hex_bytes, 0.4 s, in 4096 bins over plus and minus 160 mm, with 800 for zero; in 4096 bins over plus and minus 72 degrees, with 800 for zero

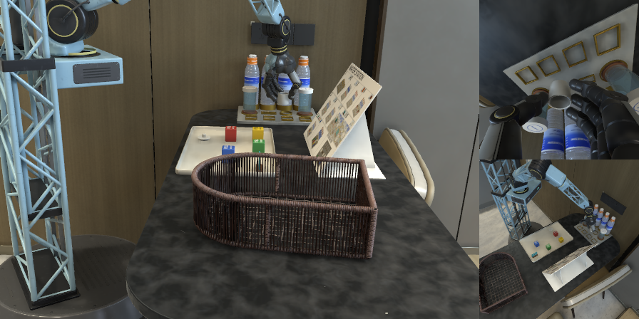R 181 412 1974, 17 94 30, -87 0 49, 39, tips 0 -31 176, 30 26 178, 0 32 179, -30 25 177. Base. Camera 523, 1 33 94, 100 -2 0

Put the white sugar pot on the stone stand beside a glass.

66D88DA2180C804832D728008147FF8008008008008008008007F17F7800800800
